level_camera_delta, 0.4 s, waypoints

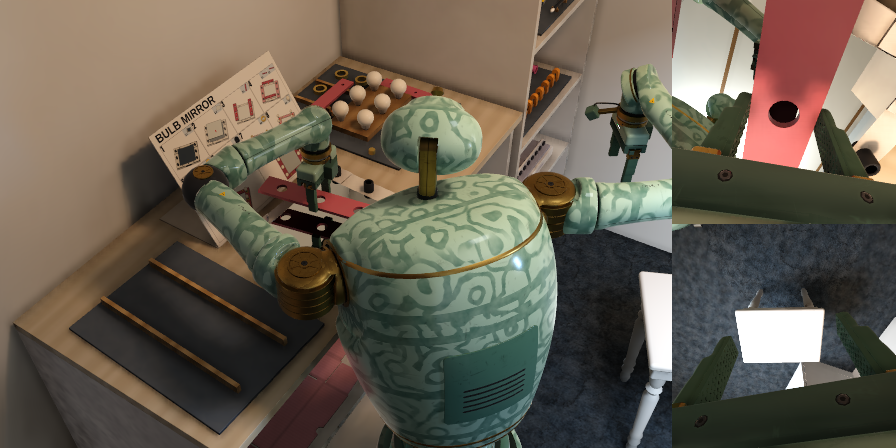R 584 1119 1368, -1 100 -1, -1 1 100, 90. L -98 1171 1355, 0 100 0, 43 0 90, 57. Base. Camera 2029, -4 68 73, 100 5 0

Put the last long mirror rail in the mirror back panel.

R500500500500500500500 L578504563501524500490 B500500500
